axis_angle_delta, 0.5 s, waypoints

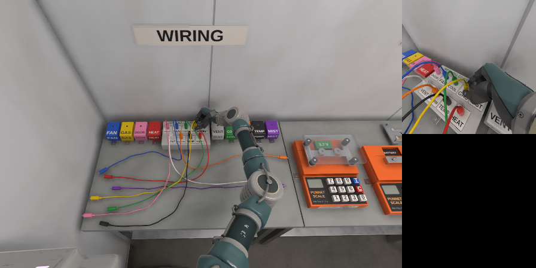R 708 -175 62, -15 59 -79, 97 26 2, 2, tips 16 35 124, 16 59 126, 7 46 62, -10 43 56, -22 42 51. Base. Camera 114 -176 910, 54 -2 -84, -2 -100 1

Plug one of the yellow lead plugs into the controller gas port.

position: 0.0 0.0 0.1; rotation: 0.53 -0.09 0.85 0.1; gripper: 0.8; thumb: 0.0 -0.5 0.0; index: -0.1 0.5 0.0; middle: 0.0 0.0 0.1; ring: 0.0 0.0 0.1; little: 0.0 0.0 0.0
base: 0.0 0.0 0.0
